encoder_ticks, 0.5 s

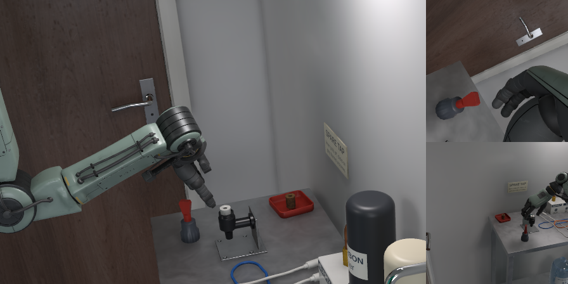R joints -8 -5 115 44 -93 -96, 435 200 144, 33 17 -93, -29 95 7, 74, tips 20 8 149, 30 103 150, 8 99 150, -14 48 80. Torso joints 822. Camera 467 -1144 821, 1 92 -39, 99 -6 -12
1955,1990,3352,2547,988,951,74,20,8,149,30,103,150,8,99,150,-14,48,80,822

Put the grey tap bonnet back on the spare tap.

1892,1907,3402,2550,1074,1083,55,20,18,149,30,94,150,8,93,150,-14,48,80,822
